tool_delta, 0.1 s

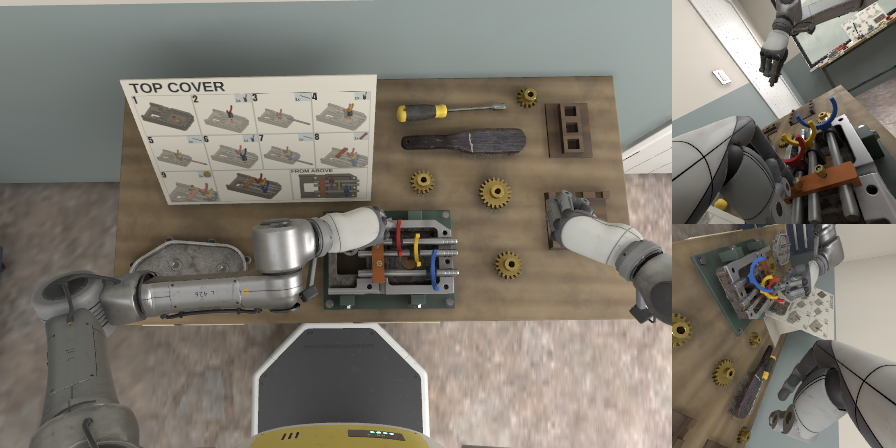R 386 857 189, 16 68 72, -98 2 20, 6, tips 16 35 134, 17 67 136, 7 47 80, -11 44 71. L 70 961 148, 33 94 7, -89 33 -31, 0, tips 22 -48 87, 19 -52 134, 6 -47 80, -11 -43 72. Base. Camera 1051, -1 98 18, 100 1 0

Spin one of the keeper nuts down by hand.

R500500500500500500501t500500500i499500500m500500500r500500500 L510503499500500500500t500500501i500499500m500500500r500500500 B500500500
